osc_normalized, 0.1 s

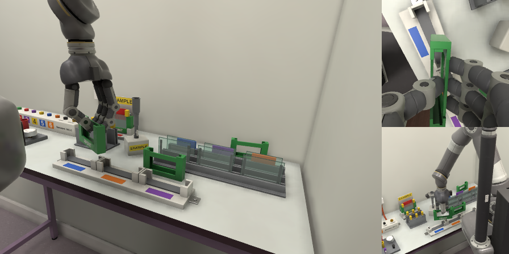R 393 222 144, 9 -2 -100, 99 -12 9, 0, tips 0 -12 175, 30 9 178, 0 9 178, -30 9 178. Camera 98 -325 328, 76 58 -30, 62 -78 7

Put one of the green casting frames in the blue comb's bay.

[-0.015, 0.088, -0.033, 0.000, -0.001, 0.181, 0.99, 0.000, 0.000, 0.000, 0.000, 0.000, 0.000, 0.000, 0.000, 0.000, 0.000, 0.000, 0.000]
